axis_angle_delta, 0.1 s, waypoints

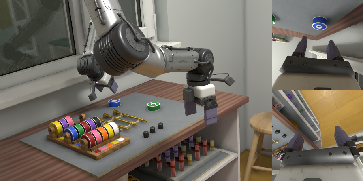R 329 -118 147, 0 0 -100, 64 -77 1, 94. L -100 296 104, 18 63 -76, -95 30 2, 60. Camera 453 -1286 628, -25 92 -31, 97 23 -10

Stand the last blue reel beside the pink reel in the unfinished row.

right position: 0.0 0.0 0.0; rotation: -0.02 -0.03 -1.00 0.4
left position: 0.5 2.8 -2.4; rotation: 0.91 -0.40 0.14 9.2
